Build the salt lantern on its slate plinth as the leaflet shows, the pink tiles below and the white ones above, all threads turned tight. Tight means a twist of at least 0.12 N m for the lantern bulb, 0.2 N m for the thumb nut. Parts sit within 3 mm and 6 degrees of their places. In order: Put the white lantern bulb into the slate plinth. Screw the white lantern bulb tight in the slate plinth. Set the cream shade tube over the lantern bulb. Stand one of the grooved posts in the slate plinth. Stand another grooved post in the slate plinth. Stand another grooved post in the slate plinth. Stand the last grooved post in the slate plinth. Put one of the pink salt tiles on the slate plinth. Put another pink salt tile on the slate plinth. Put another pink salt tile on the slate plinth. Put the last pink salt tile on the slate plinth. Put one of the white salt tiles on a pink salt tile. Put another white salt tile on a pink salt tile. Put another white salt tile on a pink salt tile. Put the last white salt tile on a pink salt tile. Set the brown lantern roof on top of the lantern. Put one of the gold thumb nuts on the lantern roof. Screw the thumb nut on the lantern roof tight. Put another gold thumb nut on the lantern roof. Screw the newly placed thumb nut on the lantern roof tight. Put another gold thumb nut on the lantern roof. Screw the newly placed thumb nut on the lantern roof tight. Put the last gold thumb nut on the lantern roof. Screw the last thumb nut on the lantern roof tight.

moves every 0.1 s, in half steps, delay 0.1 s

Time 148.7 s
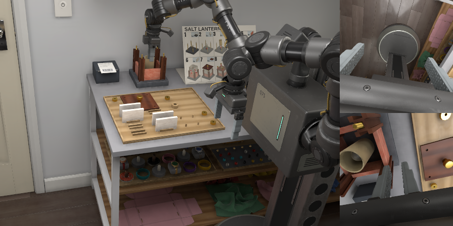C531 R487702713496600499533500406020e550612692 L554668521500600500466500594110e612586485

R466518370494498511500
R466522370496498512500
R468522369496500512500
R466522367493500512500e466518491
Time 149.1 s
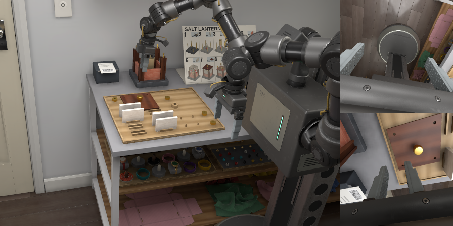C531 R479705686489599497534501406030e548610689 L554668522500600500466500594110e612586485

R466520367493498512500e460522487
R466522370494498511500e452524478
R468520382494498511500e451522472
R473520398495498509500e453524476
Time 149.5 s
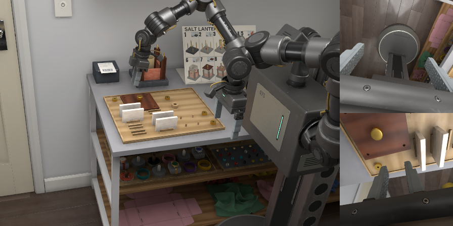C531 R472710658481598493535500406030e539614685 L554668522500600500466500594110e612586485

R483526431497498508500e463530489
R491530465e473528499
R497522490e488516503
hold
